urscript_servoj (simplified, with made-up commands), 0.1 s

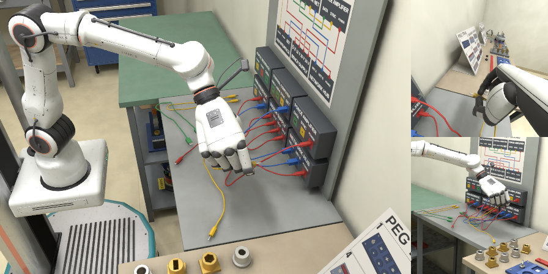R joints 22 6 98 -56 58 84, 618 -335 169, 39 -6 -92, -8 -100 3, 0, tips 24 54 154, 27 79 156, 9 64 89, -14 61 79, -31 60 71. Torso joints 320. Base. Camera 428 -953 775, 11 78 -62, 99 -16 -3
servoj([0.3915, 0.1096, 1.7042, -0.9853, 1.0098, 1.4662])
rq_move(255)
set_thumb([0.024, 0.054, 0.154])
set_index([0.027, 0.079, 0.156])
set_middle([0.009, 0.064, 0.089])
set_ring([-0.014, 0.061, 0.079])
set_little([-0.031, 0.060, 0.071])
set_torso([0.320])
set_base([0.000, 0.000, 0.0000])

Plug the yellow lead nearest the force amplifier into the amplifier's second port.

servoj([0.3414, 0.1054, 1.6574, -0.9723, 1.0510, 1.4002])
rq_move(254)
set_thumb([0.028, 0.073, 0.144])
set_index([0.030, 0.061, 0.146])
set_middle([0.009, 0.064, 0.088])
set_ring([-0.015, 0.062, 0.079])
set_base([0.000, 0.000, 0.0002])
